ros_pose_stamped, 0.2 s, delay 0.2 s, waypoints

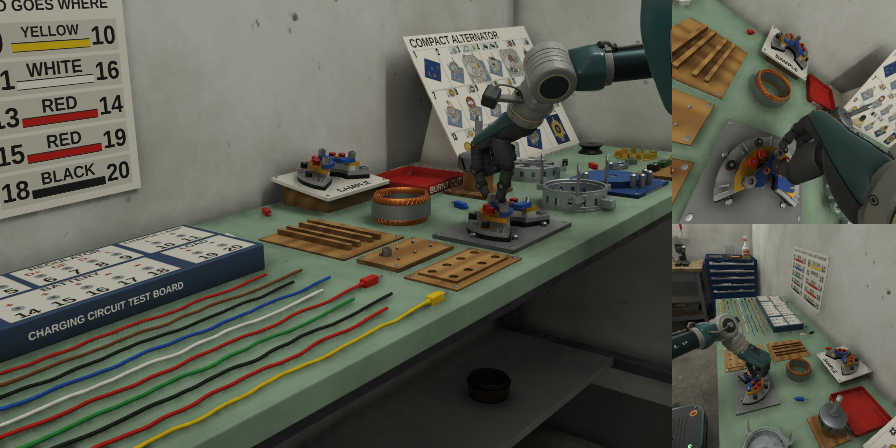R 509 -304 60, -2 -1 -100, 97 -25 -1, 8, tips 15 31 124, 16 62 125, 6 45 63, -10 42 56, -22 42 51. Base. Camera -178 815 368, 66 -71 -27, -74 -67 -4
pose: {position: {x: 0.5086, y: -0.3040, z: 0.0596}, orientation: {x: -0.790, y: -0.612, z: 0.009, w: 0.002}}
gripper: {position: 0.0082}
thumb: {thumb_x: 0.0146, thumb_y: 0.0306, thumb_z: 0.1242}
index: {index_x: 0.0164, index_y: 0.0624, index_z: 0.1254}
middle: {middle_x: 0.0064, middle_y: 0.0453, middle_z: 0.0630}
ring: {ring_x: -0.0097, ring_y: 0.0417, ring_z: 0.0560}
little: {little_x: -0.0218, little_y: 0.0421, little_z: 0.0507}
base: {forward: 0.0000, left: 0.0000, turn_left: 0.000}

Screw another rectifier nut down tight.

pose: {position: {x: 0.5086, y: -0.3036, z: 0.0603}, orientation: {x: -0.540, y: -0.841, z: 0.005, w: 0.003}}
gripper: {position: 0.0091}
thumb: {thumb_x: 0.0147, thumb_y: 0.0300, thumb_z: 0.1242}
index: {index_x: 0.0164, index_y: 0.0629, index_z: 0.1254}
middle: {middle_x: 0.0065, middle_y: 0.0427, middle_z: 0.0693}
ring: {ring_x: -0.0097, ring_y: 0.0405, ring_z: 0.0610}
little: {little_x: -0.0210, little_y: 0.0384, little_z: 0.0550}
base: {forward: 0.0001, left: 0.0009, turn_left: 0.001}
